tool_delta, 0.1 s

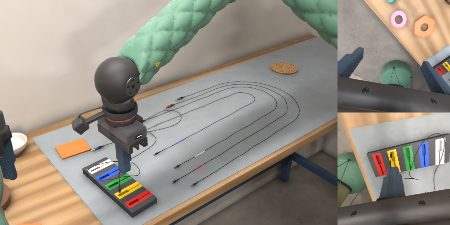R -97 550 691, 0 100 1, -67 0 75, 0. L -267 404 436, 0 100 0, 29 0 96, 110. Camera 639, 0 52 86, 100 0 0

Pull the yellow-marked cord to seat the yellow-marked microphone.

R498501500500500500501 L500500500500500500500
